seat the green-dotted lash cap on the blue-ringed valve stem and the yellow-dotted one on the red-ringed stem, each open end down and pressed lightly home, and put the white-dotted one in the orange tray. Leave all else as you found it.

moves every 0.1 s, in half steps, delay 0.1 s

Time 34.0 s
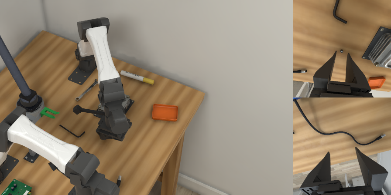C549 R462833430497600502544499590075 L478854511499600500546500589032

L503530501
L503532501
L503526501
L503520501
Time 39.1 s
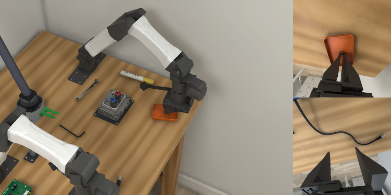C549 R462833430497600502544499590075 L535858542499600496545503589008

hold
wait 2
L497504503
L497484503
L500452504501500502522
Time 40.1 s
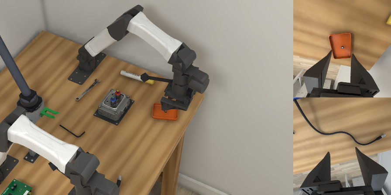C549 R462833430497600502544499590075 L535842543496600498545504589060

L513398518491502486500
L508428516491502486500
L505458509
hold
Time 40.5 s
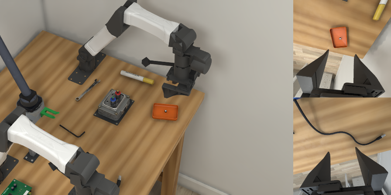C549 R462833430497600502544499590075 L536830546502600494546505589075

L501484502497500497500
hold
hold
hold
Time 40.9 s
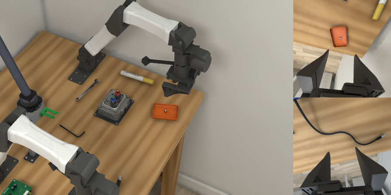C549 R462833430497600502544499590075 L537830546503600493546505589075

hold
hold
hold
hold
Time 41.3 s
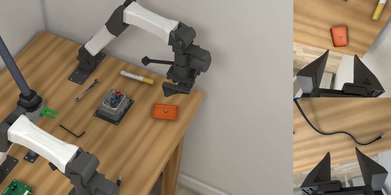C549 R462833430497600502544499590075 L537830546503600494546505589075

hold
hold
hold
hold
hold
hold
hold
hold
hold
hold
hold
hold
hold
hold
hold
hold
hold
hold
hold
hold
hold
hold
hold
hold
hold
hold
hold
hold
hold
hold
hold
hold
hold
hold
hold
hold
hold
hold
hold
hold
hold
hold
hold
hold
hold
hold
hold
hold
hold
L501486502
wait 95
done
